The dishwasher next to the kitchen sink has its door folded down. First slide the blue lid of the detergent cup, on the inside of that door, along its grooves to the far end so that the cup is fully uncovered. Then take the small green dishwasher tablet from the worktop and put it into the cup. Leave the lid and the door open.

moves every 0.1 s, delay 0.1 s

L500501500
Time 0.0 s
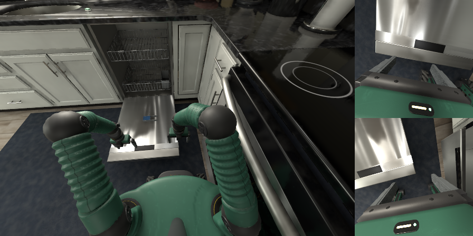C555 R500692337500600500600500505110e523565293 L408705332500600500600500505110e422572293

B501502500
R499501500 B501506501
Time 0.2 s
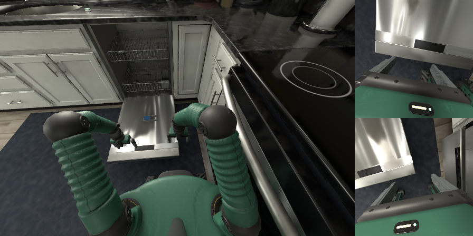C555 R500692338500600500600500505110e523565293 L408705332500600500600500505110e421572293

B502511501
B503517501
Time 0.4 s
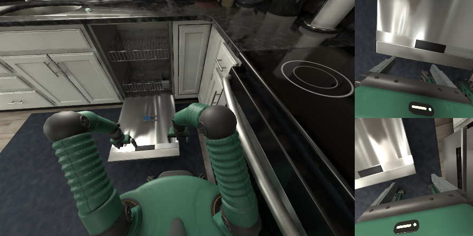C555 R499692337500600500600500505110e523565293 L408705332500600500600500505110e421572293

B503523501
B503529501
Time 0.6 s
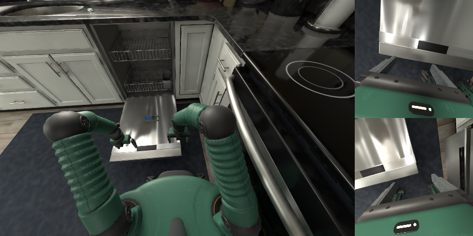C555 R499692337500600500600500505110e523565292 L408705332500600500600500505110e421572293

B504534501
B504538501
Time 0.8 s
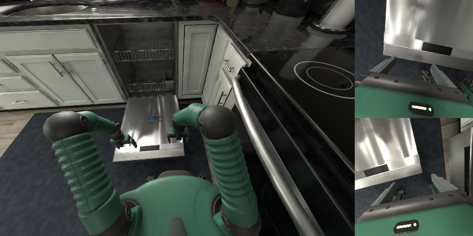C555 R500692337500600500600500505110e523565292 L408706332500600500600500505110e421572293

R500501499 B504543501
B504547501
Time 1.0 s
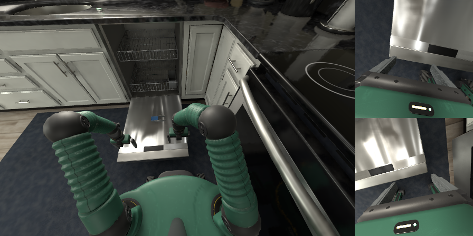C555 R500692337500600500600500505110e523565292 L408706332500600500600500505110e421572293

B505552501
B505556502
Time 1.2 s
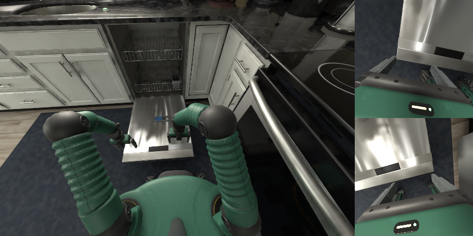C555 R500692337500600500600500505110e526565292 L408706332500600500600500505110e425572292

B506560502
L499501499 B506563502
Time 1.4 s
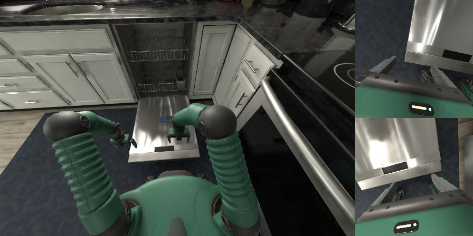C555 R500692337500600500600500505110e524565292 L408705332500600500600500505110e422572293

B507565502
B507567502
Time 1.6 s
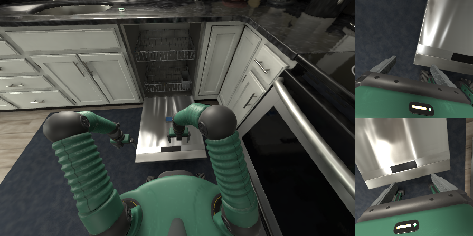C555 R500692337500600500600500505110e527565292 L408706331500600500600500505110e426572292

B507570502
B507572502
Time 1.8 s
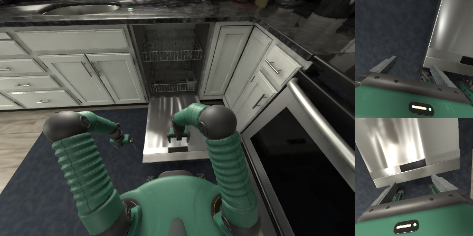C555 R500692337500600500600500505110e524565292 L408706331500600500600500505110e422572292

B508572502
B508572503
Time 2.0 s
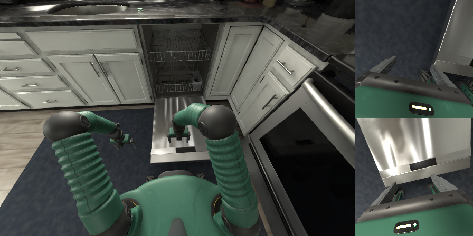C555 R501692337500600500600500505110e524565292 L409706332500600500600500505110e422572293

B507573503
B507573502
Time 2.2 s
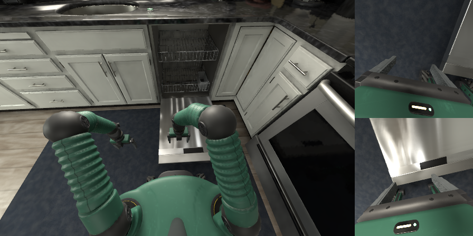C555 R500692337500600500600500505110e528565292 L408706331500600500600500505110e426572292

B508571502
B507570502
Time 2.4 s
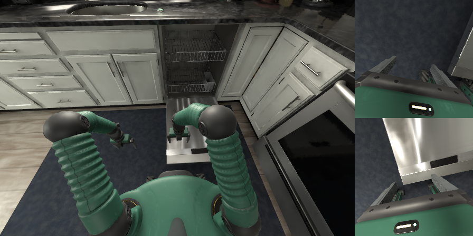C555 R501692337500600500600500505110e524565292 L409706332500600500600500505110e423572293

B507568502
B507566502
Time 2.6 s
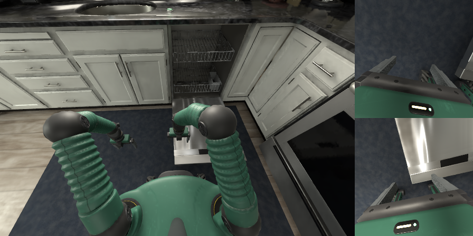C555 R501692337500600500600500505110e528565292 L409706331500600500600500505110e426572292

B507564502
B506561502
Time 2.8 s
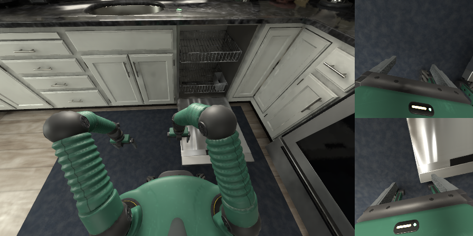C555 R501692337500600500600500505110e524565292 L409706331500600500600500505110e423572292

B506557502
B505554502
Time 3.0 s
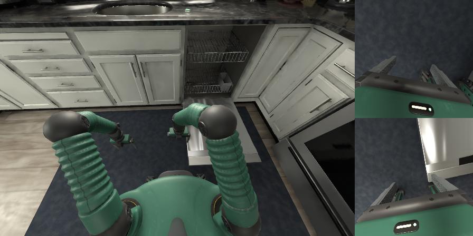C555 R501692337500600500600500505110e525565292 L409706332500600500600500505110e423572293

B505550502
B505545502
